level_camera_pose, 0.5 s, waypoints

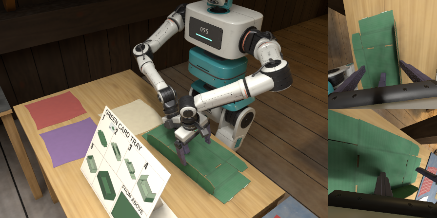R 96 904 924, 33 85 -40, 55 -52 -65, 0. L 127 838 853, 18 97 16, -74 24 -63, 128. Base. Camera 920, 0 59 81, 100 0 0
R524726481533585460555448435000 L532710463518597516426524437128 B500500500

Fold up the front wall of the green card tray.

R524731481532586461556449434000 L527705459518597516426524437128
